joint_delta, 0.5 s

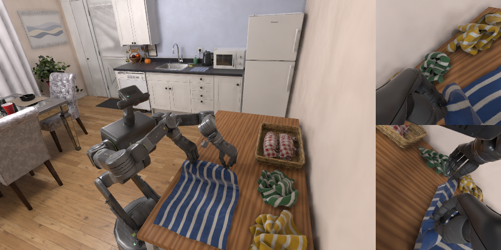R joints 119 13 -82 110 75 -90 83, 433 64 1004, 0 0 -100, 97 25 0, 0, tips 15 53 121, 22 66 125, 4 70 124, -13 64 122, -28 67 109. L joints 107 24 -75 83 58 -96 67, 629 115 1004, 2 1 -100, -97 -25 -2, 0, tips 15 -32 124, 20 -45 124, 4 -44 124, -13 -47 122, -28 -49 109. Torso joints 184. Base. Camera 979 -604 1674, -55 68 -48, 79 60 -6

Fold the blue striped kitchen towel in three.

R515374487421495499548499t502507497i499491497m500499500r500500500l500499500 L484619515589516509470500t502485495i499508497m501502499r500500500l500500500 T498 B500500500
